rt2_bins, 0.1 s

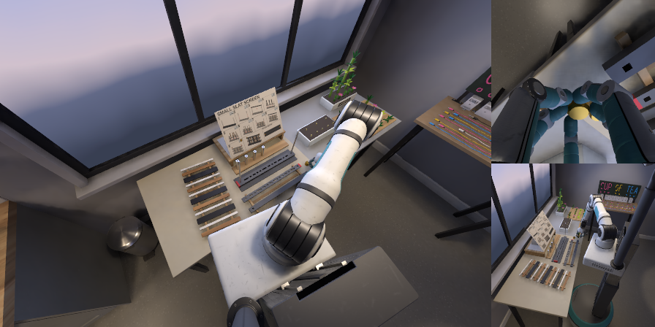R 379 -496 52, 13 -3 -99, 99 9 12, 30, tips 0 -14 142, 13 -6 143, 19 21 145, -18 20 145, -13 -5 142. Base. Camera 6 154 1015, 50 -22 -83, -41 -91 0

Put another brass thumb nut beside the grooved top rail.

0 128 127 127 128 128 128 230 128 128 128 128 128 128 128 128 128 128 128 128 128 128 128 128 128 128
